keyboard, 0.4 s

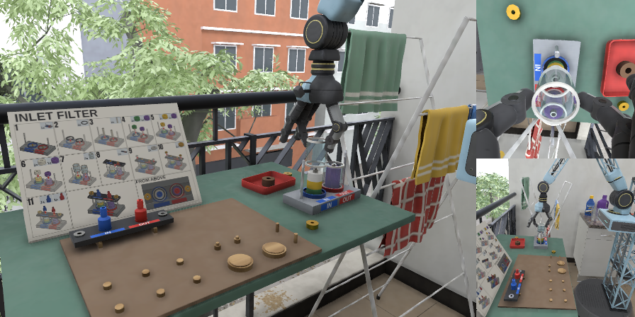R 217 205 922, 1 100 0, -61 0 79, 52, tips 0 -39 176, 30 98 175, 0 37 178, -30 98 175. Base. Camera 386, 0 27 96, 100 -2 0

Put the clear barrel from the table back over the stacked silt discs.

> d1 f31 x15
